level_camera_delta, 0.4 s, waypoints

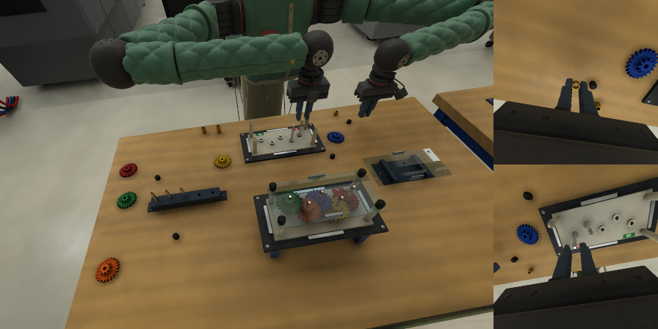R 157 481 566, 0 100 0, -99 0 -15, 17. L 397 540 635, 0 100 0, -99 0 -15, 13. Camera 587, -4 79 61, 100 5 0

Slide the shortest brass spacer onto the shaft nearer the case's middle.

R442426488500501500524 L409456468500500500487
